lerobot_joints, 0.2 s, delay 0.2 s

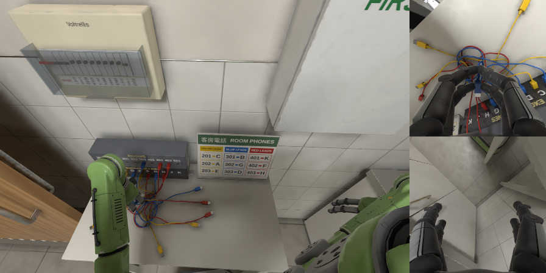R joints 66 -11 53 74 112 157 6, 242 -562 981, 0 0 -100, 77 64 0, 126, tips 18 -74 147, 18 74 147, -18 74 147, -18 -74 147. L joints 8 -25 51 90 114 156 -27, 406 237 958, 1 -1 -100, 69 73 0, 0, tips 19 5 147, 18 -6 146, -18 -11 145, -18 13 145. Torso joints 809. Base. Camera 109 -10 1654, 66 -7 -75, -11 -99 0
{"right_j1.pos": 66.3, "right_j2.pos": -11.0, "right_j3.pos": 53.3, "right_j4.pos": 73.9, "right_j5.pos": 112.1, "right_j6.pos": 157.3, "right_j7.pos": 5.9, "right_grip.pos": 100, "right_thumb_x.pos": 18.4, "right_thumb_y.pos": -73.8, "right_thumb_z.pos": 146.7, "right_index_x.pos": 18.4, "right_index_y.pos": 73.7, "right_index_z.pos": 146.7, "right_middle_x.pos": -18.4, "right_middle_y.pos": 73.7, "right_middle_z.pos": 146.7, "right_ring_x.pos": -18.4, "right_ring_y.pos": -73.7, "right_ring_z.pos": 146.7, "left_j1.pos": 7.9, "left_j2.pos": -24.7, "left_j3.pos": 50.6, "left_j4.pos": 90.3, "left_j5.pos": 114.5, "left_j6.pos": 155.6, "left_j7.pos": -27.5, "left_grip.pos": 0, "left_thumb_x.pos": 18.9, "left_thumb_y.pos": 4.7, "left_thumb_z.pos": 146.9, "left_index_x.pos": 18.4, "left_index_y.pos": -5.7, "left_index_z.pos": 145.9, "left_middle_x.pos": -18.4, "left_middle_y.pos": -11.3, "left_middle_z.pos": 145.4, "left_ring_x.pos": -18.4, "left_ring_y.pos": 12.9, "left_ring_z.pos": 145.3, "t1.pos": 809.0, "forward.pos": 0.0, "left.pos": 0.0, "turn_left.pos": 0.0}

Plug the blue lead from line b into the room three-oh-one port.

{"right_j1.pos": 66.2, "right_j2.pos": -11.0, "right_j3.pos": 53.3, "right_j4.pos": 74.0, "right_j5.pos": 112.1, "right_j6.pos": 157.3, "right_j7.pos": 5.9, "right_grip.pos": 100, "right_thumb_x.pos": 18.4, "right_thumb_y.pos": -73.8, "right_thumb_z.pos": 146.7, "right_index_x.pos": 18.4, "right_index_y.pos": 73.6, "right_index_z.pos": 146.7, "right_middle_x.pos": -18.4, "right_middle_y.pos": 73.6, "right_middle_z.pos": 146.7, "right_ring_x.pos": -18.4, "right_ring_y.pos": -73.6, "right_ring_z.pos": 146.7, "left_j1.pos": 13.7, "left_j2.pos": -6.8, "left_j3.pos": 45.0, "left_j4.pos": 79.8, "left_j5.pos": 108.6, "left_j6.pos": 161.3, "left_j7.pos": -10.7, "left_grip.pos": 0, "left_thumb_x.pos": 18.0, "left_thumb_y.pos": -26.9, "left_thumb_z.pos": 125.3, "left_index_x.pos": 18.4, "left_index_y.pos": 34.7, "left_index_z.pos": 114.6, "left_middle_x.pos": -18.4, "left_middle_y.pos": 28.1, "left_middle_z.pos": 118.0, "left_ring_x.pos": -18.4, "left_ring_y.pos": -26.4, "left_ring_z.pos": 118.9, "t1.pos": 808.9, "forward.pos": 0.0, "left.pos": 0.0, "turn_left.pos": 0.0}
